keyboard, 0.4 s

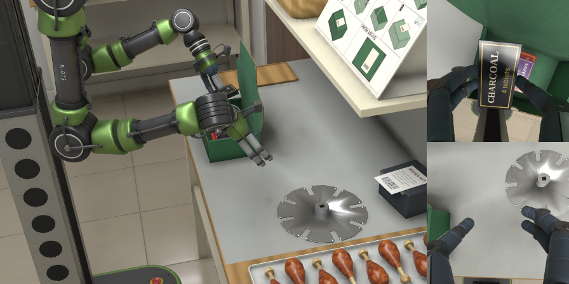R 52 854 1290, 53 83 19, 23 7 -97, 70, tips 0 -44 145, 12 42 147, -12 43 146. L -49 868 1632, 24 97 9, 39 -2 -92, 49, tips 0 32 145, 12 -34 147, -12 -34 146. Base. Camera 996, -4 54 84, 100 7 0

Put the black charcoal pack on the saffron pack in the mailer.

L> d17 f55 s42 e9 j3 x15
